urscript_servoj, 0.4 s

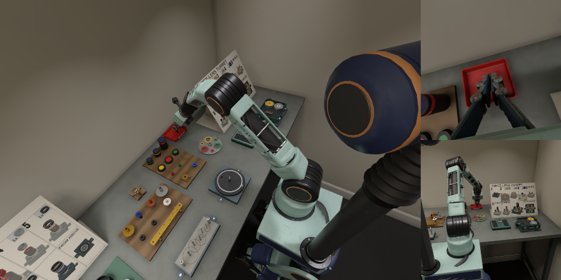R joints -4 41 -27 94 63 26 116, 704 -134 43, 56 0 -83, 0 -100 0, 3. Torso joints 297. Base. Camera 50 408 809, 42 -53 -74, -84 -53 -10
servoj([-0.0752, 0.7198, -0.4639, 1.6324, 1.1072, 0.4585, 2.0227])
rq_move(249)
set_torso([0.297])
set_base([0.000, 0.000, 0.0000])

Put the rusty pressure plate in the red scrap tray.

servoj([-0.0737, 0.7186, -0.4616, 1.6343, 1.1094, 0.4563, 2.0197])
rq_move(216)
